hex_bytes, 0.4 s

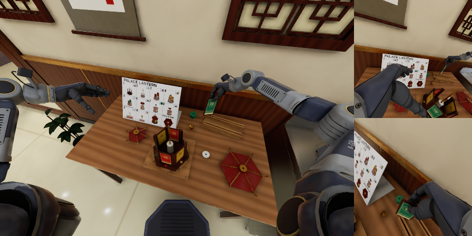R 210 487 547, -34 93 -9, -17 4 99, 0, tips 15 38 124, 23 53 125, 7 53 125, -10 42 56, -22 41 51. L -319 352 381, 78 62 -11, -15 0 -99, 96, tips 15 12 123, 21 -106 124, 4 -106 125, -13 -107 122, -28 -104 102. Base. Camera 740, 0 77 64, 100 0 0

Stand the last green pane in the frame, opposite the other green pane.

9E46DD79695F83D4B1FFF800800800800800800800800800800800800800800800800800800800800800000800800800800800800800800800800800800800800800800800800
